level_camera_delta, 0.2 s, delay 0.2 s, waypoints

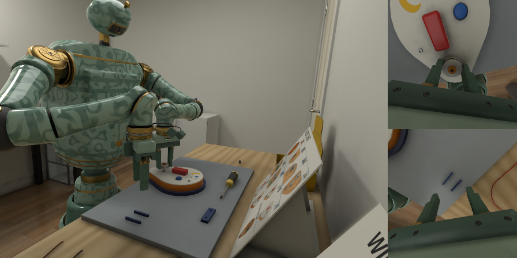R -134 262 577, 0 100 -1, 48 -1 -88, 56. L -102 309 836, 0 100 0, -80 0 -59, 38. Base. Camera 1150, 1 19 98, 100 -4 0

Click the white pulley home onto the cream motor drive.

R500501500500500500500 L500510500501499500490 B500500500
